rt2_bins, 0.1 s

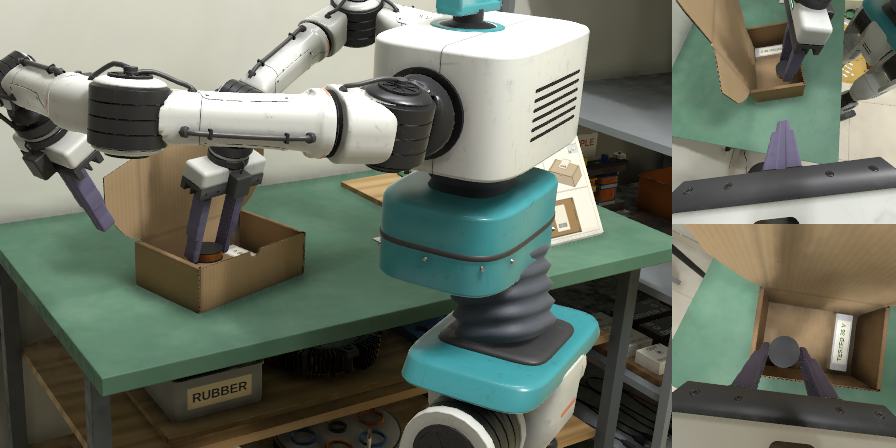R 452 79 84, 27 -5 -96, -18 -98 0, 53. L 508 255 170, -9 -49 -87, -98 18 0, 0. Base. Camera -509 1312 707, 48 -81 -35, -85 -52 4

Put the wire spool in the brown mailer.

0 129 128 118 127 127 130 158 128 128 128 128 128 128 255 128 128 128
